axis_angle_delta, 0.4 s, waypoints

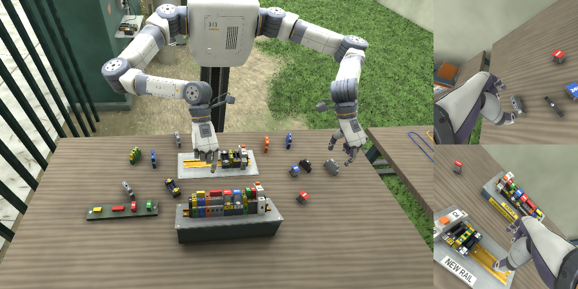R 627 -96 77, -1 0 -100, 98 17 -1, 55, tips 15 -1 124, 15 94 125, 6 44 74, -10 40 65, -21 39 59. L 649 354 91, 0 0 -100, -94 -33 0, 41, tips 15 -9 124, 15 -85 125, 6 -43 75, -10 -40 66, -21 -39 59. Base. Camera 1140 -158 693, -68 11 -72, 10 99 5

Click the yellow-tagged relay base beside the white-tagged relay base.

right position: 6.9 -12.1 0.0; rotation: 0.03 -0.02 1.00 19.5; gripper: 5.4; thumb: 0.0 0.1 0.0; index: 0.0 0.0 0.0; middle: 0.0 0.0 0.0; ring: 0.0 0.0 0.1; little: 0.0 0.0 0.0
left position: 0.0 0.0 -0.1; gripper: 4.0; thumb: 0.0 -0.1 0.0; index: 0.0 0.0 0.0; middle: 0.0 0.0 0.0; ring: 0.0 0.0 0.0; little: 0.0 0.1 0.0
base: 0.0 0.0 0.0
